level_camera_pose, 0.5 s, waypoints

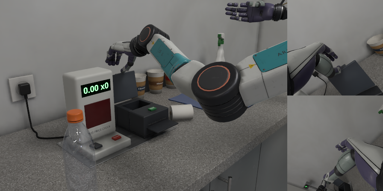R 367 -6 1091, -93 -14 -34, -35 7 93, 93, tips 15 -10 122, 21 103 119, 4 105 123, -13 105 119, -28 101 98. L -90 198 958, -36 85 38, 58 52 -62, 28, tips 16 -29 121, 21 -72 123, 4 -72 123, -12 -73 120, -27 -74 108. Camera 1317, -1 31 95, 100 2 0
R592499523407486466465507593093t500500500i500500500m500500500r500500500l500500500 L477550489464585538558552438028t500500500i500500500m500500500r500500500l500500500

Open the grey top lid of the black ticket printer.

L476550492464585538558553438039t499511501i500499500m500499500
